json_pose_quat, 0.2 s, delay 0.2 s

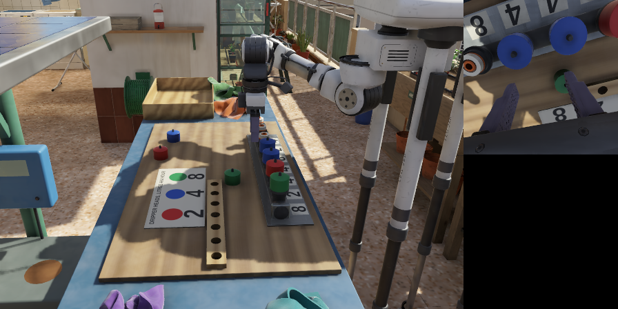R 546 117 146, -1 0 -100, -3 100 0, 60. Base. Camera 577 1125 548, 3 -91 -42, -100 -3 0
{"arm": {"position": [0.546, 0.117, 0.146], "rotation": [0.005, 0.013, -1.000, 0.001], "gripper": 0.060}, "base": [0.000, 0.000, 0.000]}

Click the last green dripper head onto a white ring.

{"arm": {"position": [0.599, 0.153, 0.087], "rotation": [0.003, 0.012, -1.000, 0.000]}}
